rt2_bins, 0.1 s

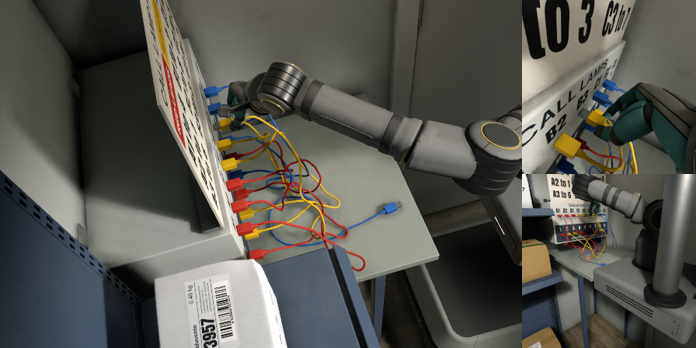R 612 -151 1101, 44 2 -90, 2 -100 -1, 5, tips 13 26 104, 13 51 105, 5 38 54. Base. Camera 565 491 1883, 2 -54 -84, -96 22 -17

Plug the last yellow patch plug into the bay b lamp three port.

0 129 128 128 128 128 128 255 128 128 128 128 128 128 128 128 128 128 128 128
